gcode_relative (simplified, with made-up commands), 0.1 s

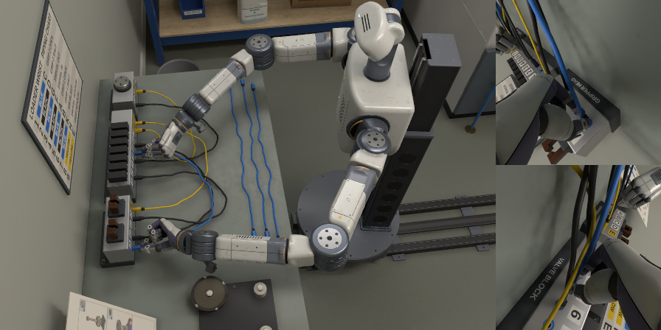R 761 167 63, 95 12 -30, -17 97 -16, 0, tips 15 36 126, 17 55 127, 7 45 63, -10 43 56, -22 42 51. L 704 496 64, 92 27 -29, -16 92 36, 0, tips 16 -37 125, 16 -55 126, 7 -45 63, -10 -43 56, -22 -41 51. Base. Camera 352 1065 1322, 5 -57 -82, -100 -6 -2

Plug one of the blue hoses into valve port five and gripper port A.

T1 G91 G1 X-2.4 Y0.0 Z0.5
T2 G91 G1 X-1.9 Y0.4 Z0.5
M100 (base) 0.3 0.1 0.0
